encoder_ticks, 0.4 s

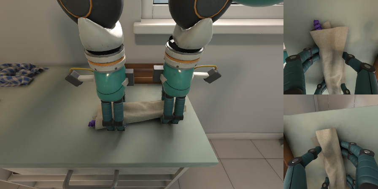R joints 82 41 -89 110 69 -73 -89, 392 -70 821, 12 0 -99, -99 1 -12, 49, tips 0 -33 145, 12 34 146, -12 33 146. L joints 113 29 -125 110 -92 39 99, 376 58 820, 8 1 -100, 100 -1 8, 57, tips 0 36 145, 12 -38 146, -12 -38 147. Torso joints 486. Base. Head 0 42. Camera 192 0 1049, 74 0 -67, 0 -100 0
2983,2518,1034,3299,2834,1221,1032,49,0,-33,145,12,34,146,-12,33,146,3337,2381,622,3295,996,2493,3171,57,0,36,145,12,-38,146,-12,-38,147,486,0,0,2048,2047,2526

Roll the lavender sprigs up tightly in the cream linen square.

2981,2520,1030,3325,2808,1216,1061,32,0,-27,145,12,27,146,-12,27,146,3344,2377,616,3317,951,2491,3225,38,0,28,144,12,-28,145,-12,-28,146,486,0,0,2048,2047,2526
